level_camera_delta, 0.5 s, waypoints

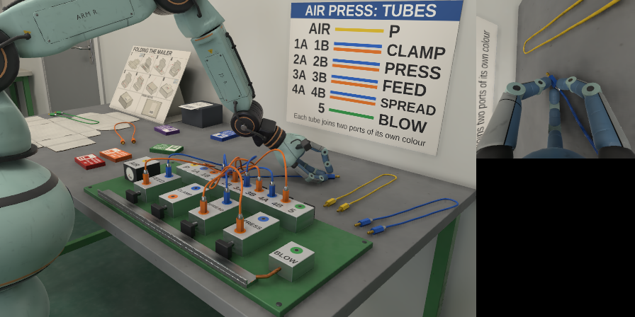R 223 403 1003, 80 60 1, -60 80 -2, 10, tips 0 -17 147, 11 4 144, -10 3 144. Base. Camera 406, 0 34 94, 100 0 0

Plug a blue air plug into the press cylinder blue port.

R500470500500500500490t500500499i488498494m507500497 B500500500
